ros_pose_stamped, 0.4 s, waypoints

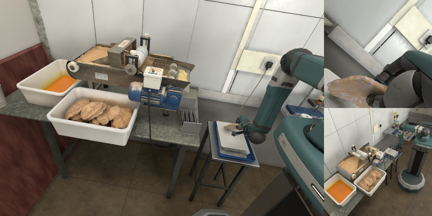R -28 -498 793, -10 -50 -86, -18 -84 51, 6, tips 16 40 122, 20 61 124, 4 60 124. Base. Camera 513 283 1465, -7 -79 -60, -99 0 12
pose: {position: {x: -0.0285, y: -0.4982, z: 0.7928}, orientation: {x: 0.959, y: -0.101, z: -0.025, w: 0.263}}
gripper: {position: 0.0058}
thumb: {thumb_x: 0.0161, thumb_y: 0.0399, thumb_z: 0.1222}
index: {index_x: 0.0205, index_y: 0.0613, index_z: 0.1243}
middle: {middle_x: 0.0040, middle_y: 0.0601, middle_z: 0.1242}
base: {forward: 0.0000, left: 0.0000, turn_left: 0.000}

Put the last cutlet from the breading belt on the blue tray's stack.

pose: {position: {x: -0.0285, y: -0.4865, z: 0.7559}, orientation: {x: 0.959, y: -0.102, z: -0.028, w: 0.263}}
gripper: {position: 0.0000}
thumb: {thumb_x: 0.0169, thumb_y: 0.0471, thumb_z: 0.1198}
index: {index_x: 0.0203, index_y: 0.0556, index_z: 0.1225}
middle: {middle_x: 0.0042, middle_y: 0.0580, middle_z: 0.1232}
